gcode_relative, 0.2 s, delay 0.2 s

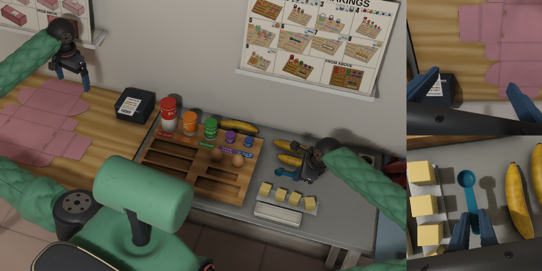R 661 -179 56, 10 39 -92, 95 23 20, 16. L 480 617 243, 0 0 -100, 0 100 0, 110. Camera -393 -442 1359, 58 35 -73, 52 -85 1

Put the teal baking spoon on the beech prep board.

T1 G91 G1 X-22.7 Y37.2 Z7.7 A-0.6 B-0.1 C-0.1 S0.0
